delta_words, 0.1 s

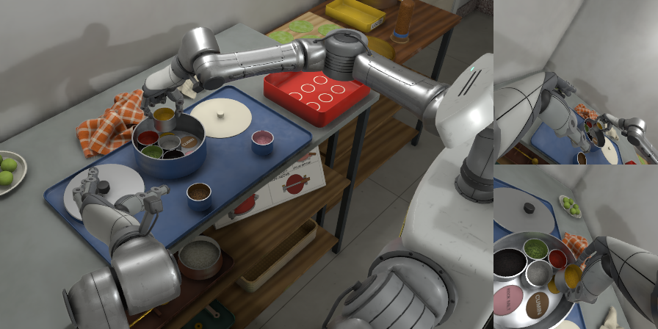R -209 870 1079, -1 99 14, -100 0 -3, 34, tips 13 16 134, 17 83 135, 7 48 67, -12 47 60. L -193 641 613, 18 30 94, 98 -2 -19, 104, tips 9 10 133, 25 -112 135, 6 -113 135, -11 -113 131. Base. Camera 966, 1 70 72, 100 -1 0

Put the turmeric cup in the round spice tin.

R down 26 tipaway 0 close 15t501517498i501483497m500500500r500500500 L right 0 tipaway 0
